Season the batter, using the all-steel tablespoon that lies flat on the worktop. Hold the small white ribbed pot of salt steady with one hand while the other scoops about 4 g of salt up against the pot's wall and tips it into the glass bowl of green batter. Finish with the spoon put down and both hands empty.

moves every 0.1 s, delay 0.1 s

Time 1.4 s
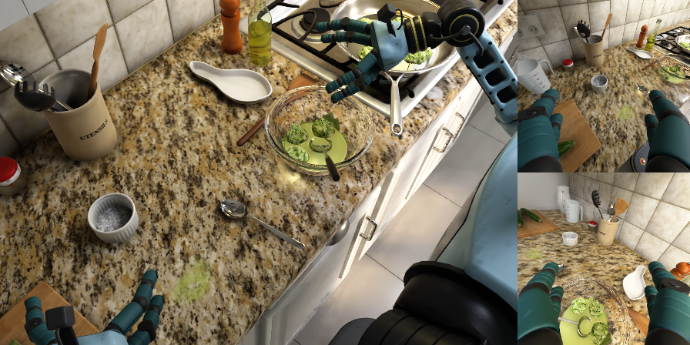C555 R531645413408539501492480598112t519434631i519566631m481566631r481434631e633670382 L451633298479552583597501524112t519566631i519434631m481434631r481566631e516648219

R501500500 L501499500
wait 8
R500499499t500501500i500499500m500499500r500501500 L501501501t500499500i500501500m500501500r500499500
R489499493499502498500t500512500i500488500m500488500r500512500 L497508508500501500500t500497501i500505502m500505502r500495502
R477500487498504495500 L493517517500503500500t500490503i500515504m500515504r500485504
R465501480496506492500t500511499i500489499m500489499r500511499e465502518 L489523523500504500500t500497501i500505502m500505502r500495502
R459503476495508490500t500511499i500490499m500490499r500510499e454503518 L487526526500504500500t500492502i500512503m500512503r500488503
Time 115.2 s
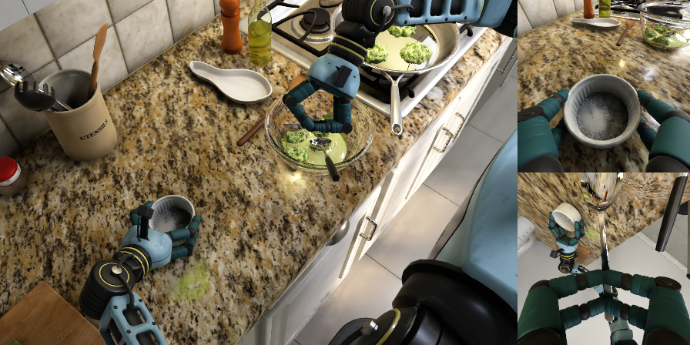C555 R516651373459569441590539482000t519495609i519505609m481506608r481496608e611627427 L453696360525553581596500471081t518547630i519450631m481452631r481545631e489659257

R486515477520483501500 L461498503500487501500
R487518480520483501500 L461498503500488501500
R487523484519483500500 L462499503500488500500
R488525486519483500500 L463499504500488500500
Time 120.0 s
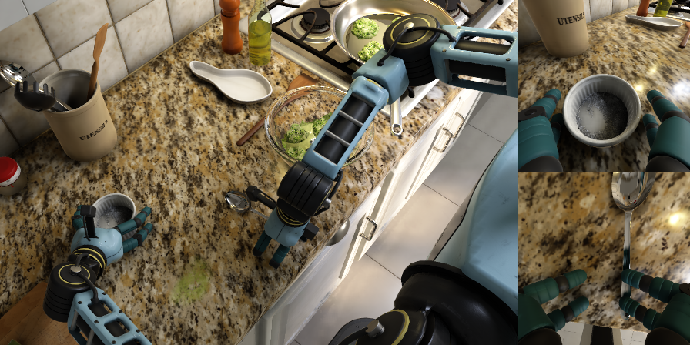C555 R508706355485598509554500584036t519474611i519526611m481526610r481474610e565632405 L428699363503553585600500496110t518563631i519437631m481436631r481564631e484657267

hold
Rm500508501
hold
hold
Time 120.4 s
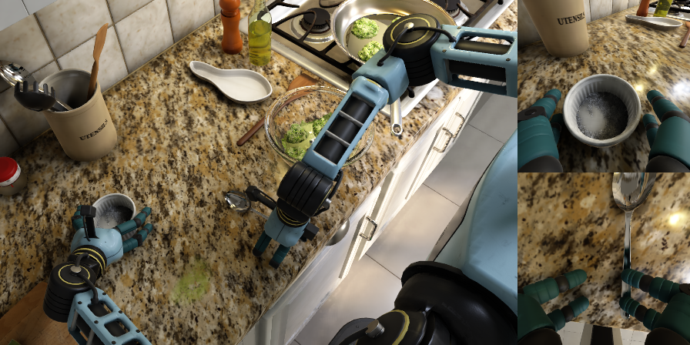C555 R508706355485598509554500584036t519474611i519526611m481526610r481474610e565632405 L428699363503553585600500496110t518563631i519437631m481436631r481564631e484657267

hold
hold
Ri500507500
hold
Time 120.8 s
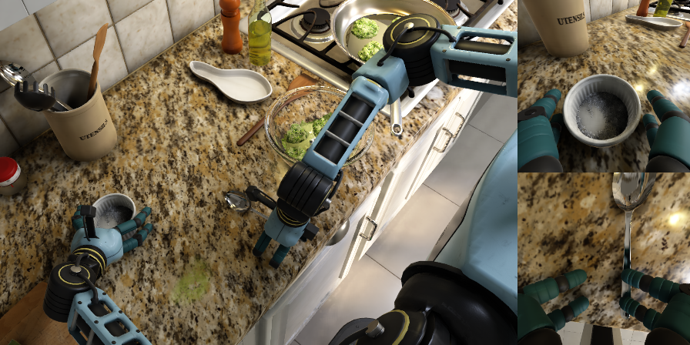C555 R508706355485598509554500584036t519474611i519526611m481526610r481474610e565632405 L428699363503553585600500496110t518563631i519437631m481436631r481564631e484657267

hold
hold
hold
hold
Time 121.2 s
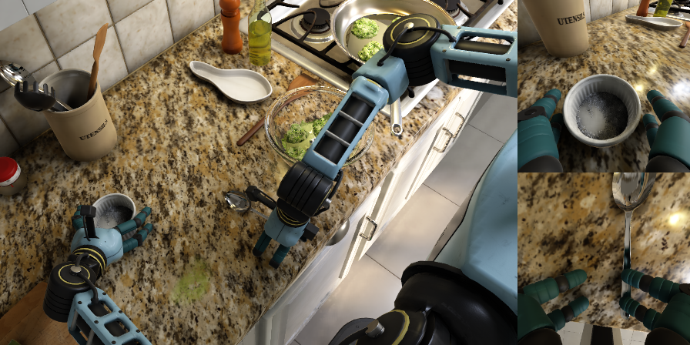C555 R508706355485598509554500584036t519474611i519526611m481526610r481474610e565632405 L428699363503553585600500496110t518563631i519437631m481436631r481564631e484657267

hold
hold
hold
hold
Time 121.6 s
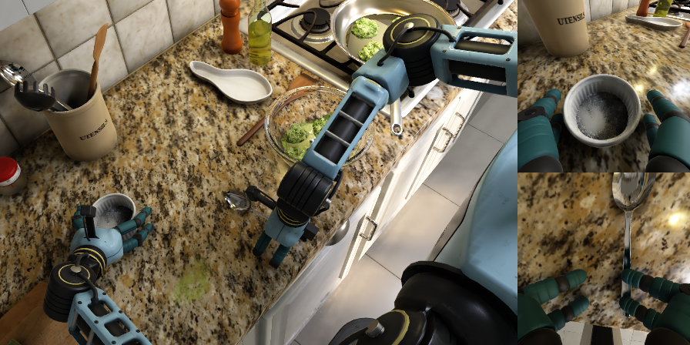C555 R508706355485598509554500584036t519474611i519526611m481526610r481474610e565632405 L428699363503553585600500496110t518563631i519437631m481436631r481564631e484657267

hold
hold
hold
hold
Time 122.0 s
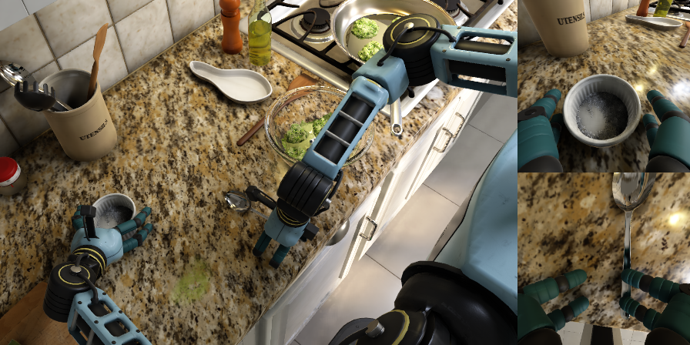C555 R508706355485598509554500584036t519474611i519526611m481526610r481474610e565632405 L428699363503553585600500496110t518563631i519437631m481436631r481564631e484657267

hold
Ri500506500
hold
Rm500508502
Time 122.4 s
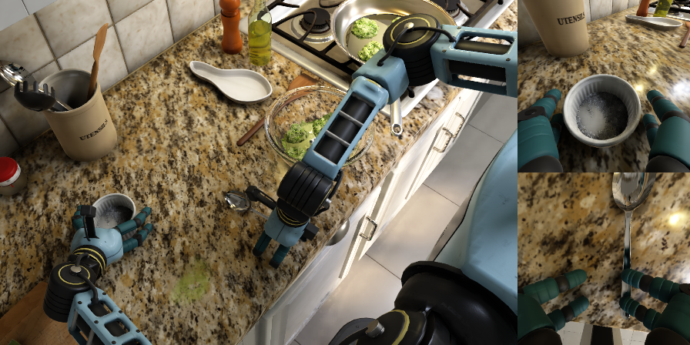C555 R508706355485598509554500584036t519474611i519526611m481526610r481474610e565632405 L428699363503553585600500496110t518563631i519437631m481436631r481564631e484657267

hold
hold
hold
hold
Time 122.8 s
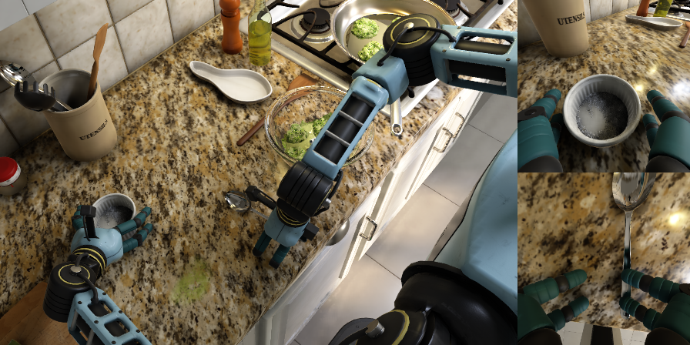C555 R508706355485599509554500584036t519474611i519526611m481526610r481474610e565632405 L428699363503553585600500496110t518563631i519437631m481436631r481564631e484657267

Ri500506499
hold
hold
hold
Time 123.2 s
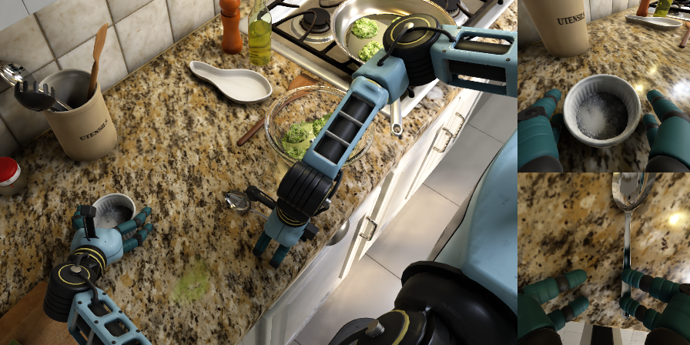C555 R508706355485599509554500584036t519474611i519526611m481526610r481474610e565632405 L428699363503553585600500496110t518563631i519437631m481436631r481564631e484657267

hold
hold
hold
hold
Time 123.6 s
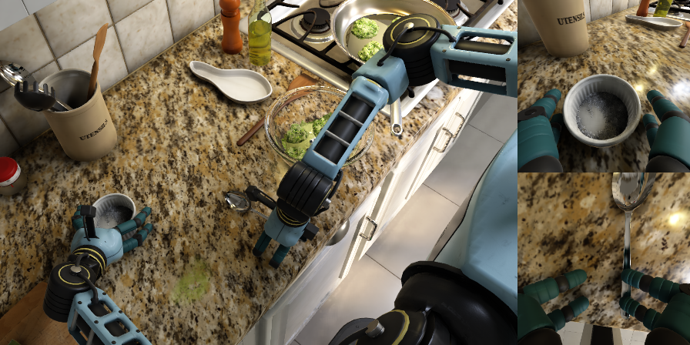C555 R508706355485599509554500584036t519474611i519526611m481526610r481474610e565632405 L428699363503553585600500496110t518563631i519437631m481436631r481564631e484657267

hold
Rm500507502
L501498498
R502500502 L501493493
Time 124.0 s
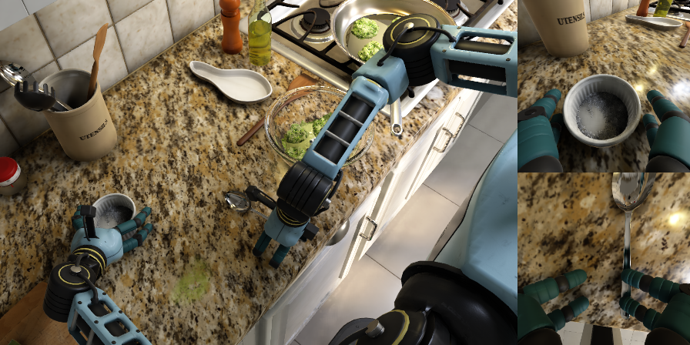C555 R508706355485599509554500584036t519474611i519526611m481526610r481474610e565632405 L428699363503553585600500496110t518563631i519437631m481436631r481564631e484657267

R502499502 L501488487e502500489
R502497503i500505499 L501485482
R503497502 L501483480
R503496502m500507501 L501481480
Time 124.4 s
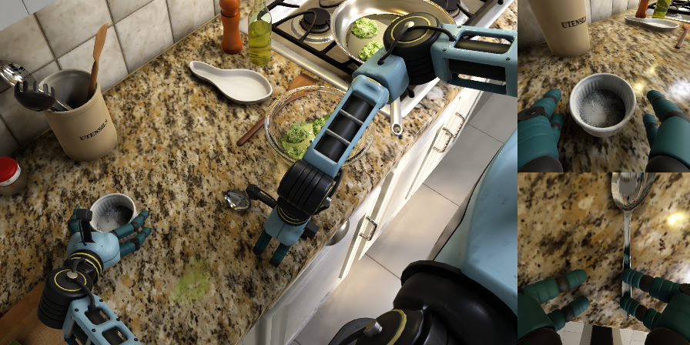C555 R508706356485598509554500584036t519474611i519526611m481527612r481474610e565631406 L428695358503553585600500497110t518563631i519437631m481436631r481564631e485657262

L501479480
R502497501m500506500 L501476480
Rm500505500 L502473480
L501469480
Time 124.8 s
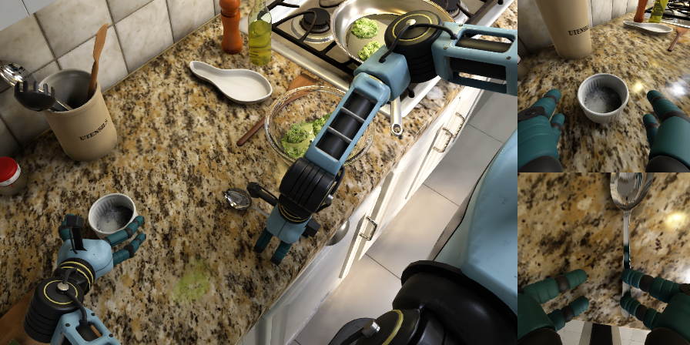C555 R508705356485598509554500584036t519474611i519526611m481527611r481474610e565631406 L428688351503553585600500497110t518563631i519437631m481437631r481564631e485654255

L501466479
L501464479
Rm500505499 L502466481
Rm500504499 L502477487
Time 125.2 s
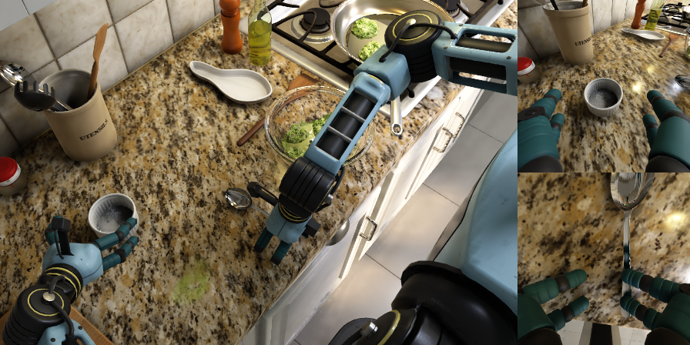C555 R508705356485598509554500584036t519474611i519526610m481527611r481474610e565631407 L428677345503553585600500497110t518563631i519437631m481437631r481564631e484650247

hold
L502495498
L501498500
hold
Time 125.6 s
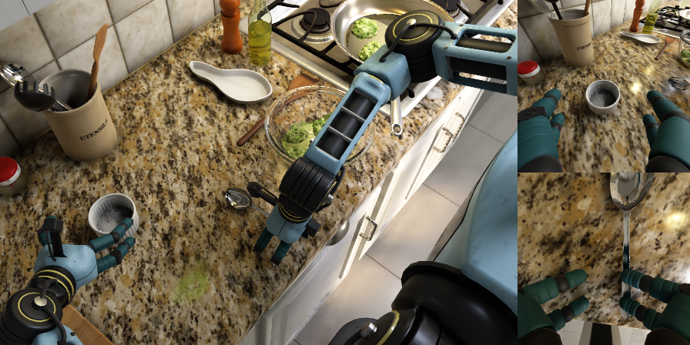C555 R508705356485598509554500584036t519474611i519526610m481526611r481474610e565631407 L428674343503553585600500496110t518563631i519437631m481437631r481564631e484649246

Ri500506500
hold
hold
hold
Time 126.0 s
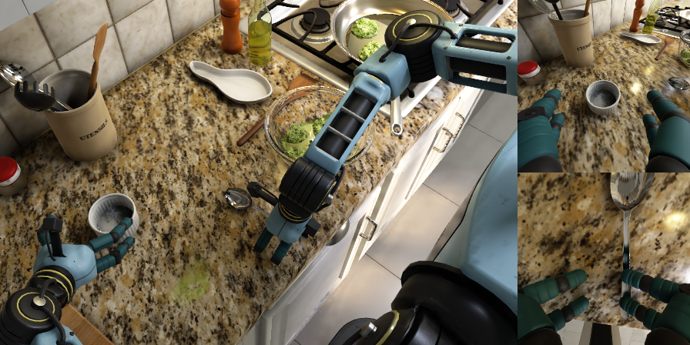C555 R508705356485598509554500584036t519474611i519526610m481526611r481474610e565631407 L428674343503553585600500496110t518563631i519437631m481437631r481564631e484649246

hold
hold
hold
Rm500504499
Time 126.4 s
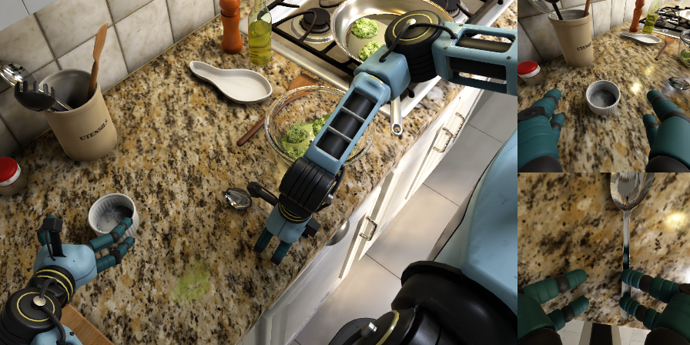C555 R508705356485598509554500584036t519474611i519526610m481526611r481474610e565631407 L428674343503553585600500496110t518563631i519437631m481437631r481564631e484649246

hold
Ri500506501
hold
hold
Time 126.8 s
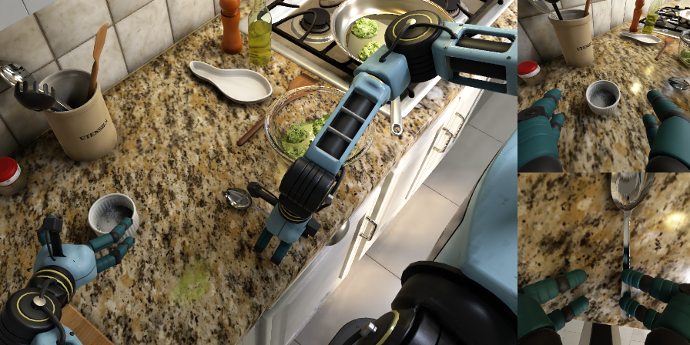C555 R508705356485598509554500584036t519474611i519526610m481526610r481474610e565631407 L428674343503553585600500496110t518563631i519437631m481437631r481564631e484649246

hold
hold
hold
hold
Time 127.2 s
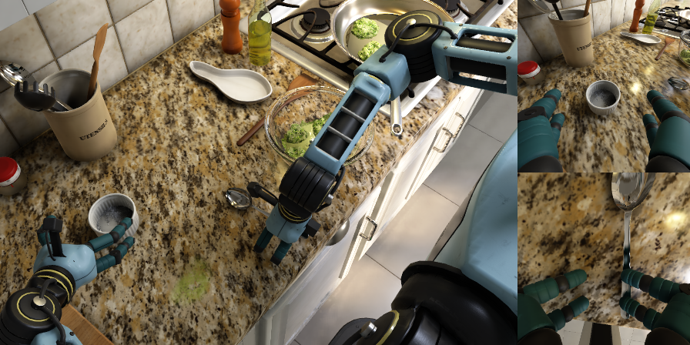C555 R508705356485598509554500584036t519474611i519526610m481526610r481474610e565631407 L428674343503553585600500496110t518563631i519437631m481437631r481564631e484649246

hold
Ri500506501
hold
hold
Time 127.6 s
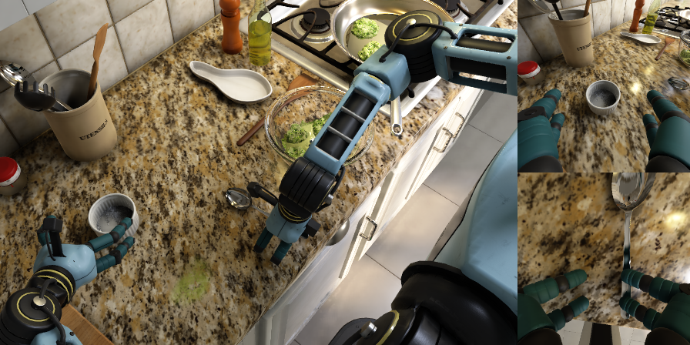C555 R508705356485598509554500584036t519474611i519526610m481526611r481474610e565631407 L428674343503553585600500496110t518563631i519437631m481437631r481564631e484649246

hold
hold
hold
hold
